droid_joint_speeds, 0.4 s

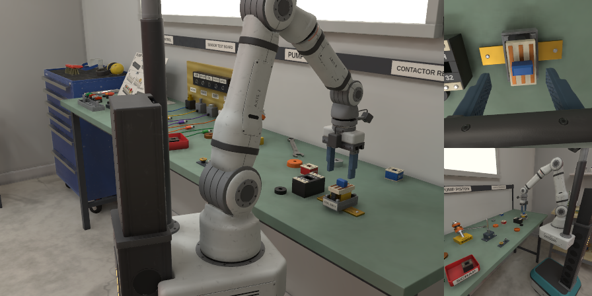R joints -21 10 123 0 47 3, 437 144 110, 0 0 -100, 30 -95 0, 66. Torso joints 477. Camera -245 -931 567, 28 91 -30, 96 -30 -1

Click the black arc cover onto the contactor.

[-0.46, 0.05, -0.04, 0.00, -0.01, 0.46, 0.26, 0.000]
